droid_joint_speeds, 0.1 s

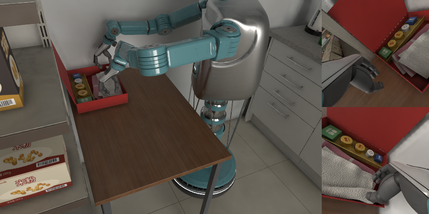R joints 66 2 -43 48 30 -73 21, 641 -88 93, -22 -3 -98, 96 16 -22, 40, tips 15 19 124, 21 74 125, 4 75 125. L joints 98 40 -110 103 58 -70 94, 524 203 132, -16 -6 -99, -92 -35 17, 22, tips 15 -28 125, 21 -66 126, 4 -66 126. Torso joints 317. Base. Camera 222 1132 827, 6 -77 -63, -99 -11 4

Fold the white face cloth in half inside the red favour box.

[-0.01, 0.00, -0.04, 0.03, -0.03, -0.02, -0.03, 0.58, 0.000, 0.000, 0.000, 0.000, 0.000, 0.000, 0.000, 0.000, 0.000, 0.00, 0.00, 0.00, 0.00, 0.00, 0.00, 0.00, 0.77, 0.000, 0.000, 0.000, 0.000, 0.000, 0.000, 0.000, 0.000, 0.000, 0.000, 0.000, 0.000, 0.00]
